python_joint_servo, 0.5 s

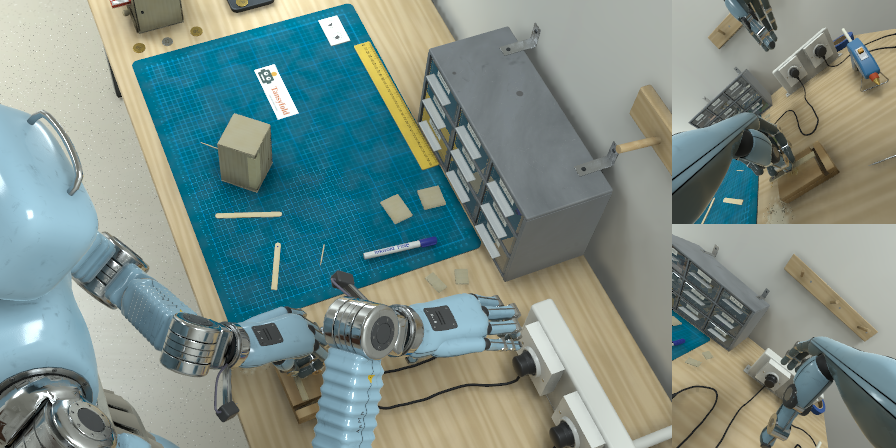R joints 47 43 -24 117 28 -92 46, 590 -147 211, 0 0 -100, 100 0 0, 108, tips 16 23 126, 25 155 127, 7 155 127, -11 156 122, -28 156 103. L joints 25 6 -56 124 -25 -111 57, 391 -50 69, -7 0 -100, -99 -10 7, 0, tips 16 -85 125, 25 -95 127, 7 -97 127, -11 -91 122, -27 -94 107. Torso joints 363. Camera 178 -633 1484, 22 48 -85, 93 -37 3
right.servo_j([0.814, 0.749, -0.416, 2.042, 0.486, -1.605, 0.810])
right.gripper.move(0.108)
right.move_thumb(0.016, 0.023, 0.126)
right.move_index(0.025, 0.155, 0.127)
right.move_middle(0.007, 0.155, 0.127)
right.move_ring(-0.011, 0.156, 0.122)
right.move_little(-0.028, 0.156, 0.103)
left.servo_j([0.435, 0.097, -0.978, 2.170, -0.431, -1.930, 0.999])
left.gripper.move(0.000)
left.move_thumb(0.016, -0.085, 0.125)
left.move_index(0.025, -0.095, 0.127)
left.move_middle(0.007, -0.097, 0.127)
left.move_ring(-0.011, -0.091, 0.122)
left.move_little(-0.027, -0.094, 0.107)
torso.move(0.363)

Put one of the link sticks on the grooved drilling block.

right.servo_j([0.813, 0.749, -0.415, 2.043, 0.487, -1.604, 0.810])
left.servo_j([0.419, 0.101, -0.990, 2.148, -0.434, -1.896, 1.016])
left.move_thumb(0.017, -0.090, 0.123)
left.move_index(0.024, -0.091, 0.126)
left.move_middle(0.006, -0.094, 0.126)
left.move_little(-0.027, -0.094, 0.106)
